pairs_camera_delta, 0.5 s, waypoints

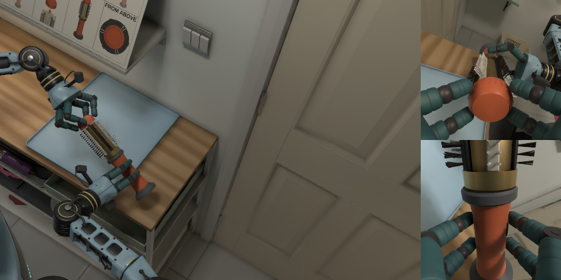R -232 87 1250, 53 -47 70, 64 -32 -70, 34, tips 19 -25 130, 19 25 130, -19 24 130, -19 -24 131. L -330 -40 1219, 60 78 19, -31 44 -84, 36, tips 19 26 110, 19 -26 110, -19 -26 111, -19 26 110. Base. Camera 1213, 13 -56 -81

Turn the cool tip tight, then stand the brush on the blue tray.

R: position x=+0 y=-1 z=-1 rotation rx=+0.1 ry=+0.0 rz=+0.1 grip=-15 thumb thumb_x=+0 thumb_y=+31 thumb_z=-13 index index_x=-1 index_y=-46 index_z=-29 middle middle_x=-1 middle_y=-45 middle_z=-29 ring ring_x=-1 ring_y=+45 ring_z=-29 | L: position x=+0 y=+0 z=+0 rotation rx=-43.4 ry=-57.4 rz=-13.4 grip=-1 thumb thumb_x=+0 thumb_y=+0 thumb_z=-1 index index_x=+0 index_y=+0 index_z=-1 middle middle_x=+0 middle_y=+0 middle_z=-1 ring ring_x=+0 ring_y=-1 ring_z=-1 | base forward=+0 left=+0 turn_left=+0.0
